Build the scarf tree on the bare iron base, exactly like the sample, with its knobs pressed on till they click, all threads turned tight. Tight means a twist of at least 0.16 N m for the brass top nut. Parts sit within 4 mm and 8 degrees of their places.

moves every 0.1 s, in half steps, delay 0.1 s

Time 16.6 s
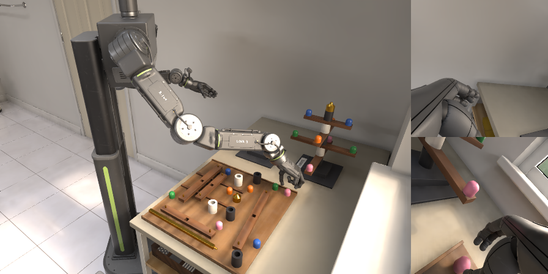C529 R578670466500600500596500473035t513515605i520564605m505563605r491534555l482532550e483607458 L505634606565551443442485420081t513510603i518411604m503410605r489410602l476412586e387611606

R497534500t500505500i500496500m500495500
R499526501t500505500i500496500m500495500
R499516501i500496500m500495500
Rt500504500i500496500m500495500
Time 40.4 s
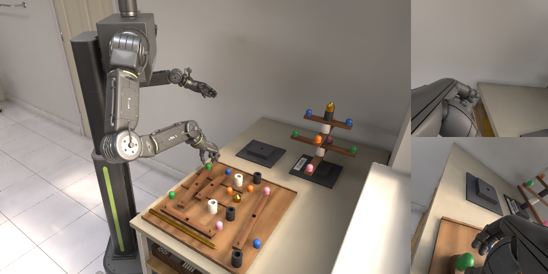C529 R503666502500600500592500540029t512517605i521559606m504559606r492536548l482535544e437608433 L504634606565551443442485420081t513510603i518411604m503410605r489410602l476412586e387611606

R592498493500526500500r500499503l500500503
R594520491500526500500l500500503
R579532494499518499500r500500502l500500501
R551528496499510499500l500500501
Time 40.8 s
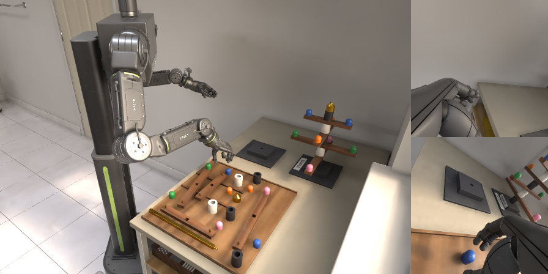C529 R519667500500600500596500527037t513514604i520563606m505564605r492534552l482534548e445613440 L505634606565551443442485420081t513510603i518411604m503410605r489410602l476412586e387611606

R526516498l500500501
Rr500500502
Rr500499502l501499502
hold
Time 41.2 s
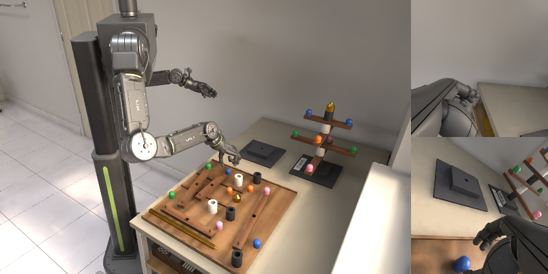C529 R523669500500600500597500525037t513514604i520563606m505564605r492534555l482533550e447614442 L504634606565551443442485420081t513510603i518411604m503410605r489410602l476412586e387611606

hold
R499514499t500505500i499494500m500495500
R499526499
R499536499t500505500i500494500m500495500
R500536500t500504500i500494500m500494500
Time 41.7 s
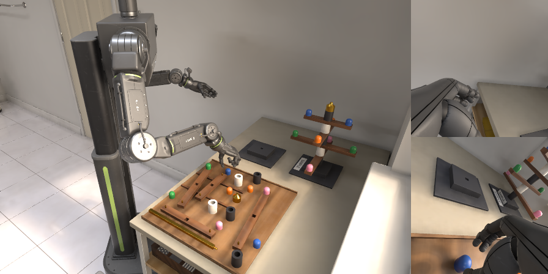C529 R523672500500600500597500525029t513518605i520559606m505560605r492533555l482533550e446615443 L504634606565551443442485420081t513510603i518411604m503410605r489410602l476412586e387611606

R499530501t500504500i500494500m500495500
R500518500t500504500i500494500m500494500
Rt500505500i500494500m500494500
R499502499t499500500i500498500m500494500
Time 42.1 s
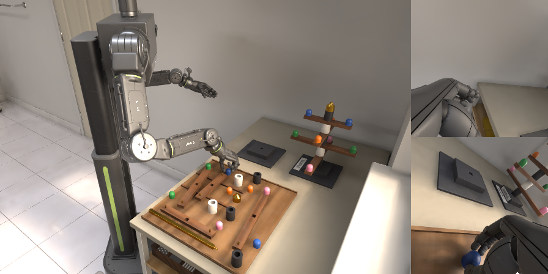C529 R523677500500600500597500525019t513522605i520553606m505554606r492533555l482533550e446616444 L504634606565551443442485420081t513510603i518411604m503410605r489410602l476412586e387611606

Rt500503499i500497499m500499499
R497502500t501510498i499495498m500497498r500500499l500500499
Rt502516495i499493497m500496497r500500497l500500498
Rt501515496i499494498
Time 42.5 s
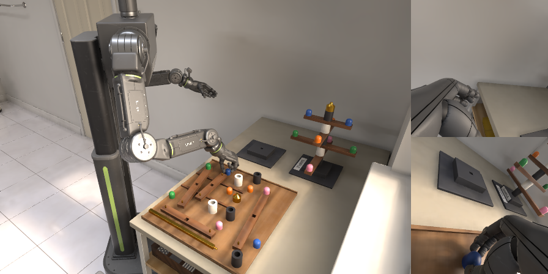C529 R523677500500600500597500525017t513522605i520551606m505552605r492533555l482533550e446616444 L504634606565551443442485420081t513510603i518411604m503410605r489410602l476412586e387611606

Rt501515496i499493498m500494498l501500498
R500496500i498492498m500493498r500500498l501500498
R497480497r500500498
R493458490t502514496m499492497r500500498l500500498e502484473
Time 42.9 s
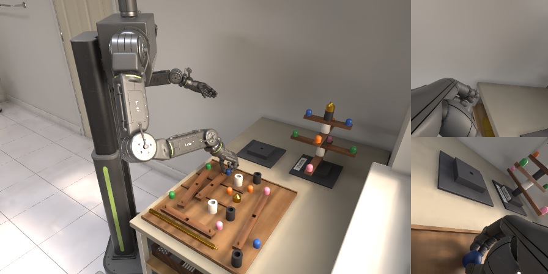C529 R523677500500600500597500525016t513523604i521551606m506553605r492533552l483533548e446616444 L504634606565551443442485420081t513510603i518411604m503410605r489410602l476412586e387611606

R484438474t502515496r500500498l500500498
R474430455i499491497r500500498
R469444447r500500498l500500498
R470462451
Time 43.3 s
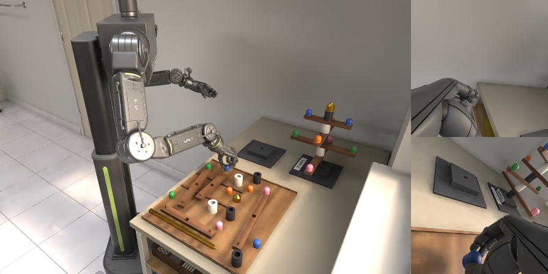C529 R521668496500600500597500525016t513523604i520551606m505552605r492533550l483533545e445612438 L505634606565551443442484420081t513510603i518411604m503410605r489410602l476412586e387611606

R480482467
Rr499501499l500501499
R496498496
hold
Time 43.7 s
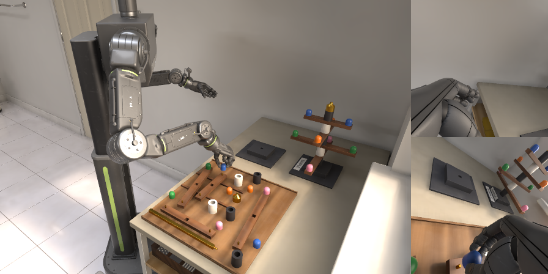C529 R517663489500600500597500525016t513523604i521550606m505552605r492534548l482533544e442606431 L504634606565551443442485420081t513510603i518411604m503410605r489410602l476412586e387611606

hold
Rr500501499l500501499
R499508501501500501500
R499522501504500504500
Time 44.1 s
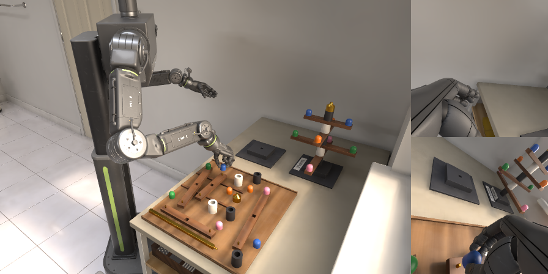C529 R517663489500600500597500525016t513523604i521550606m505552605r491534548l482534543e442606431 L504634606565551443442485420081t513510603i518411604m503410605r489410602l476412586e387611606

R499530501504500507500
R499528501
R497522500r500501500
R497516500
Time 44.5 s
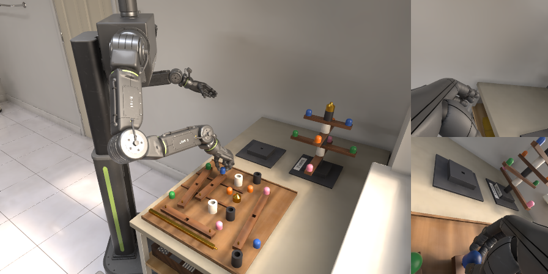C529 R517668490497600502597502525016t513523604i521550606m505552605r492535547l482535543e442607432 L504634606565551443442485420081t513510603i518411604m503410605r489410602l476412586e387611606

R497514500
R499514501
R501512501496500504500
R505510506486500511500
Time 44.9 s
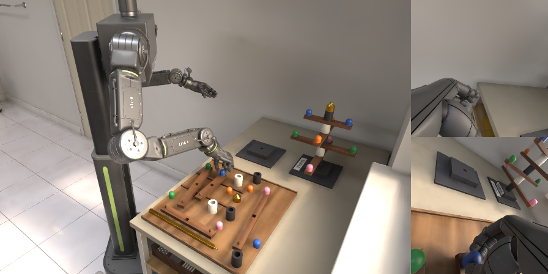C529 R516671490496600501597503525016t513523604i521550606m505552605r492536547l482535543e442608433 L504634606565551443442485420081t513510603i518411604m503410605r489410602l476412586e387611606

R507510510477500516500
R508510512471500519500
R507508510475500518500
R503504506484500512500
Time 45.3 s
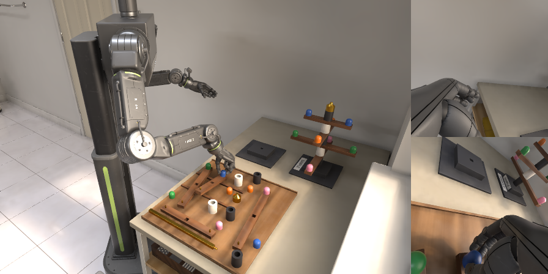C529 R517672491488599489596514524016t513523604i521550606m505552605r492536547l482535543e447611437 L504634606565551443442485420081t513510603i518411604m503410605r489410602l476412586e387611606

hold
hold
hold
hold
R497504500t503528489i496485494m500488494r500500501l500500501
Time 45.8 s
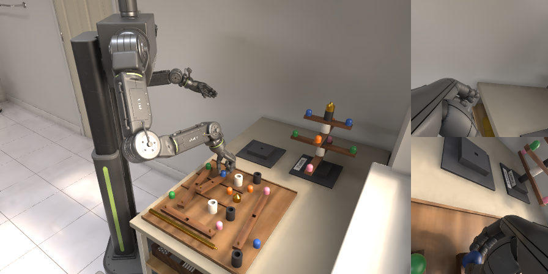C529 R518673491484597484595519523016t513523604i521550606m505552605r492536547l482535543e450612440 L504634606565551443442485420081t513510603i518411604m503410605r489410602l476412586e387611606

R499510499t506542475i495477488m499480488
R497516497t508548468i495473485m499477486
R496520496r500501499
R493522496t508547468l500500499
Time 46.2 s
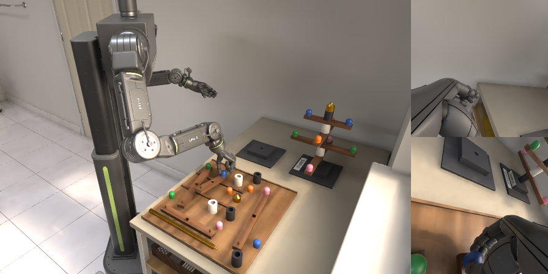C529 R518673491484598484595519523014t513524604i520550605m505551605r492536548l482535544e450612440 L504634606565551443442485420081t513510603i518411604m503410605r489410602l476412586e387611606

R495524494m499476486
Ri496474486
hold
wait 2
R496504493509500495500t506543474i496478488m500480488
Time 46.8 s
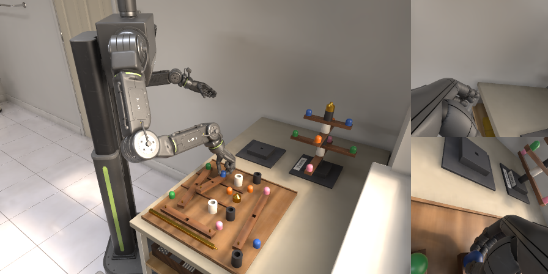C529 R517673491485598484596518523014t513524604i520549605m504551604r492536547l481535543e450612440 L504634606565550443442485420081t513510603i518411604m503410605r489410602l476412586e387611606

R495490491520500486500t504537481i497482491m500483491
R492486488529500481500t503529487i497485494m500487494
R493484487530500480500t502523491i497488495m502490495
R492490491522500485500t501519493i498489496m503491496
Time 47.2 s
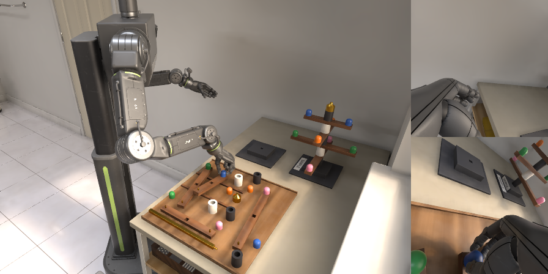C529 R517672490492600495597509525014t513525604i519550606m502551605r492536547l481535543e446610436 L505634606565551443442484420081t513510603i518411604m503410605r489410602l476412586e387612606

Rt501517495i499489496m502491497
Rt500516495i499490496m500492497
Rt501515496i498491497
Rt501515496m500493497
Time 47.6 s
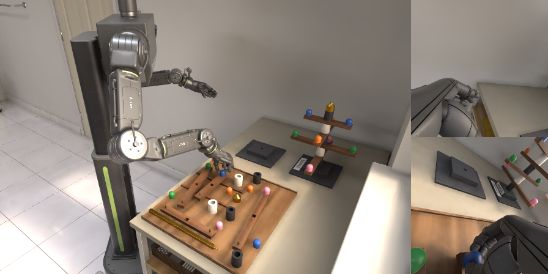C529 R516671490497600502597502525015t513523604i521550605m505552605r492536547l481535543e442608433 L504634606565551443442485420081t513510603i518411604m503410605r489410602l476412586e387611606

R500498500t501514496i498492497
Rm500494497
Rt501514496i499493497
Rm500494498
Ri498493498
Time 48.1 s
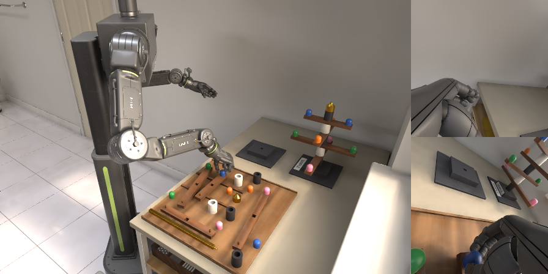C529 R517671490497600502597502525016t513523604i521550605m505552605r492536547l481535543e442608433 L504634606565551443442485420081t513510603i518411604m503410605r489410602l476412586e387611606

Rt501513497
hold
hold
Rt501512497i499493498m500494498
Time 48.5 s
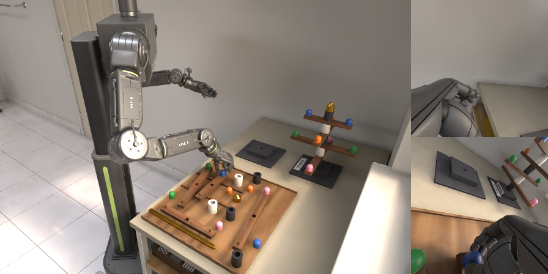C529 R517671490497600502597502525016t513523605i520550606m505552605r492536547l481535543e442608433 L504634606565551443442485420081t513510603i518411604m503410605r489410602l476412586e387611606

R499500501500498500500t501505499i500497499m500498499
R499496501t500499500i500501500m500501500
R500490500500500500500
R500476500t500499500i499502500m500502500
R503466497500502500500t500498500i500502500m500502500
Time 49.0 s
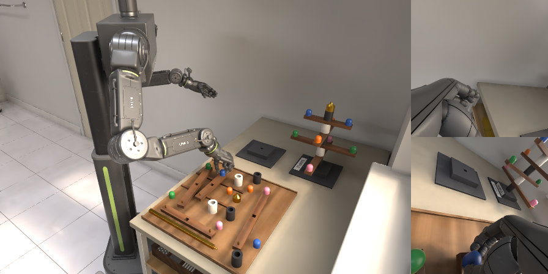C529 R517670490497600502597502525020t513521605i520552606m505553605r492536547l481535543e442608432 L504634606565551443442485420081t513510603i518411604m503410605r489410602l476412586e387611606

R522462485500506500500t500496500i500504500m500504500
R545464469499512499500t500491500i500512500m500510500r500498502l500499503
R569478451497522497500t500494500r500499502
R585496439497528497500t500497500r500498506l501499505
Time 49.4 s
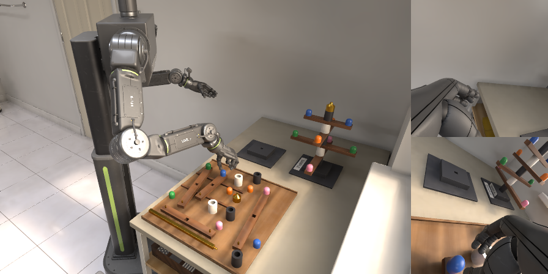C529 R521664487498600502598502521032t513515605i520559606m505560606r492535548l481534544e444606431 L504634606565551443442485420081t513510603i518411604m503410605r489410602l476412586e387611606

R592512435497532497500r500499503l501499502
R591520436497532497500
R577524447497524497500r500500502l500500501
R556526461497514497500i500499500
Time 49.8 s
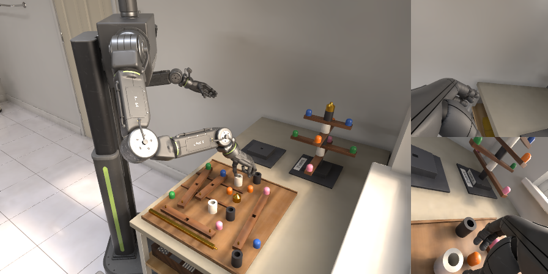C529 R537666476499600501600501503038t513514605i520565606m505564605r492534552l482533547e450608434 L505634606565551443442485420081t513510603i518411604m503410605r489410602l476412586e387611606

R530520477
R513510490r500500502l500500501
Rl500500501
Rl500500501
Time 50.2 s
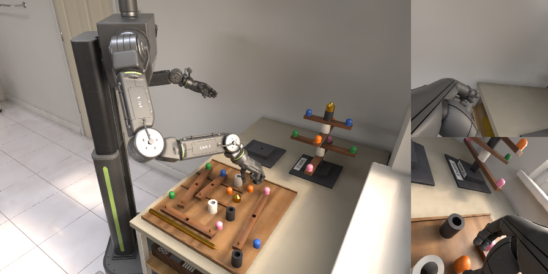C529 R542669472500600500600500499037t513514605i520564606m505564605r492534555l482533549e454609437 L505634606565551443442485420081t513510603i518411604m503410605r489410602l476412586e387611606

Rr500500501
Rl501499501
R499506499t500506500i500494500m500494500
R500518500
R500530500t500506500i500493500
R500536500t500506500i500493500m500494500
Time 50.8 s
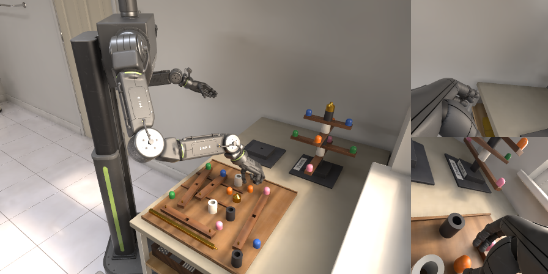C529 R543670472500600500600500499030t513518605i520560606m505560606r492534555l482532550e454610437 L505634606565551443442485420081t513510603i518411604m503410605r489410602l476412586e387611606

R499532499t500506500i500493500m500494500
R499524501t499506500i500493500m500494500
Rt499505499i500493499m500494499
R497506500t500503499i500497499m500499499
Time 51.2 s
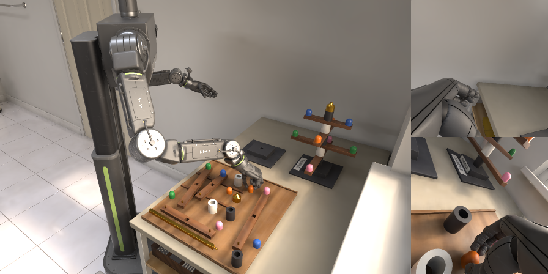C529 R543676472500600500600500499018t513523605i520553606m505554606r492534555l482532550e454611440 L505634606565551443442485420081t513510603i518411604m503410605r489410602l476412586e387611606

Rt502510497i499496498m500497498r500500499
Rt503516496i498494498m499495498r500500497l500500498
Rt503518494i498492497m499493497
Rt502517495l501500498
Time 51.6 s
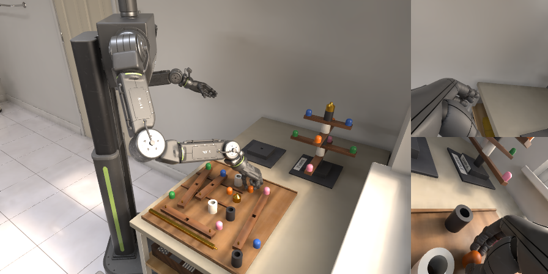C529 R543676472500600500600500499016t513524605i520552606m505553605r492534554l482532549e454611440 L504634606565551443442485420081t513510603i518411604m503410605r489410602l476412586e387611606

Ri499491497r500500498l501501498
Rr500500498
R495490494
R489470486500502500500i498491497r500500498l500500498
R476448465500508500500e476470457
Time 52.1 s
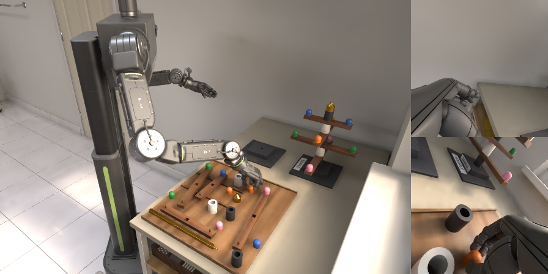C529 R542676471500600500600500499015t513524605i521551606m505553605r492534551l483533546e454611439 L505634606565551443442485420081t513510603i518411604m503410605r489410602l476412586e387611606

R456436442500520500500e458460441
R440436422500530500500r500500498l500501498e442454436
R433444412500538500500
R432454407500542500500
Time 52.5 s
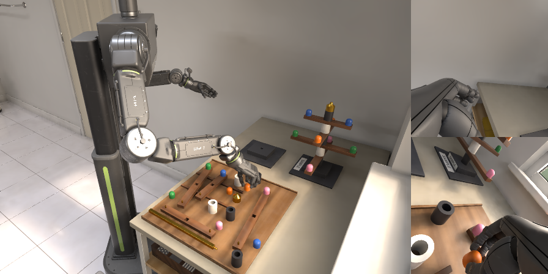C529 R535666461500600500599500487016t513524605i521551606m505553605r492534549l482534544e445604429 L505634606565551443442485420081t513510603i518411604m503410605r489410602l476412586e387611606

R432466407500544500500r499501499l500501499
R433476409500546500500
R435486410499546501500
R433494409499546501500
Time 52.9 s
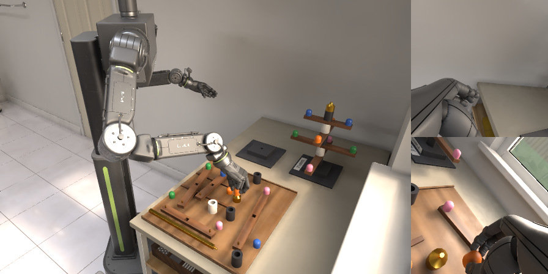C529 R524660446501600501593500463016t513524605i521551606m505553605r491535548l482535543e434597423 L504634606565551443442485420081t513510603i518411604m503410605r489410602l476412586e387611606

R431502406499546501500r500501499
R426512402499546501500
R425522400499544501500
R431526406499536501500e446482501
